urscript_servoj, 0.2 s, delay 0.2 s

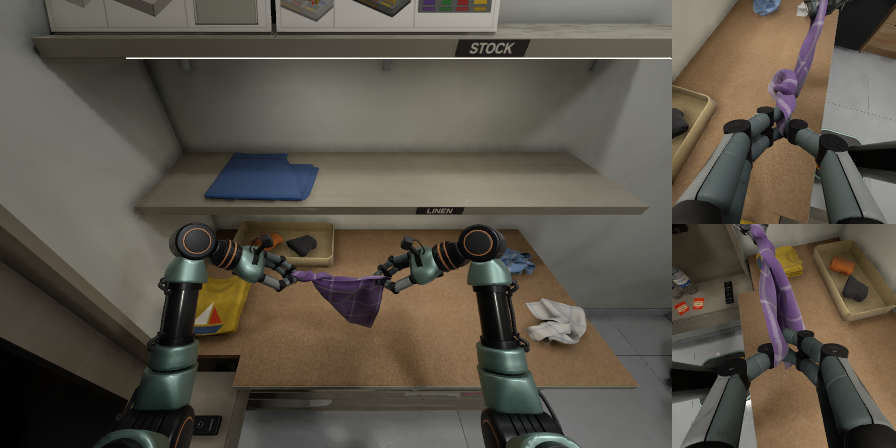R joints 17 9 110 56 -105 37, 502 -111 1108, 15 70 -70, 98 -21 0, 0, tips 0 -4 145, 12 5 148, -12 2 146. L joints 18 8 109 56 -105 39, 505 108 1107, 14 -71 -69, -97 -23 3, 0, tips 0 1 145, 12 -3 148, -12 -1 146. Torso joints 850. Base. Head 0 42. Camera 138 0 1619, 74 0 -67, 0 -100 0
servoj([0.3029, 0.1550, 1.9153, 0.9814, -1.8308, 0.6459]) # right
rq_move(255) # right
set_thumb([0.000, -0.004, 0.145]) # right
set_index([0.012, 0.005, 0.148]) # right
set_middle([-0.012, 0.002, 0.146]) # right
servoj([0.3137, 0.1432, 1.8963, 0.9763, -1.8347, 0.6760]) # left
rq_move(255) # left
set_thumb([0.000, 0.001, 0.145]) # left
set_index([0.012, -0.003, 0.148]) # left
set_middle([-0.012, -0.001, 0.146]) # left
set_torso([0.850])
set_base([0.000, 0.000, 0.0000])
set_head([0.0013, 0.7344])

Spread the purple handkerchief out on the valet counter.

servoj([0.2940, 0.1561, 1.9142, 0.9882, -1.8203, 0.6424]) # right
set_thumb([0.000, 0.021, 0.129]) # right
set_index([0.012, -0.017, 0.135]) # right
set_middle([-0.012, -0.017, 0.135]) # right
servoj([0.3065, 0.1738, 1.8564, 1.0653, -1.7996, 0.9313]) # left
set_thumb([0.000, -0.022, 0.129]) # left
set_index([0.012, 0.020, 0.135]) # left
set_middle([-0.012, 0.018, 0.135]) # left
set_base([0.000, 0.000, 0.0001])
